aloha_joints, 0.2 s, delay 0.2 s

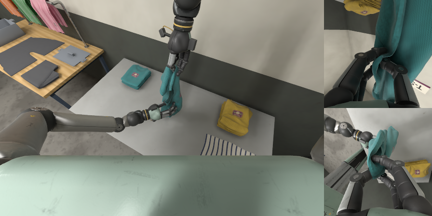R joints 140 9 -136 98 -41 55 -139, 495 -51 1302, -19 8 -98, 74 -64 -20, 0, tips 0 3 140, 23 -6 142, 0 15 150, -23 -7 141. L joints 51 41 -110 102 30 12 -40, 461 -63 1068, 35 -93 -5, 94 35 1, 0, tips 0 5 144, 23 11 141, 0 -11 149, -23 9 142. Torso joints 937. Base. Head 0 60. Camera 122 1 1646, 49 0 -87, 0 -100 0
[0.883, 0.708, -1.924, 1.781, 0.525, 0.206, -0.697, 0.00, 0.000, 0.005, 0.144, 0.023, 0.011, 0.141, 0.000, -0.011, 0.149, -0.023, 0.009, 0.142, 2.444, 0.159, -2.382, 1.715, -0.708, 0.961, -2.425, 0.00, 0.000, 0.003, 0.140, 0.023, -0.006, 0.142, 0.000, 0.015, 0.150, -0.023, -0.007, 0.141, 0.937, 0.000, 0.000, 0.000, 0.001, 1.050]

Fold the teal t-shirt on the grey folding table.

[0.948, 0.785, -1.944, 1.868, 0.452, 0.108, -0.718, 0.00, 0.000, -0.017, 0.131, 0.023, 0.012, 0.141, 0.000, 0.010, 0.140, -0.023, 0.012, 0.140, 2.376, 0.243, -2.301, 1.696, -0.797, 0.905, -2.343, 0.00, 0.000, 0.014, 0.133, 0.023, -0.006, 0.141, 0.000, -0.008, 0.140, -0.023, -0.007, 0.141, 0.937, 0.000, 0.000, 0.000, 0.002, 1.047]
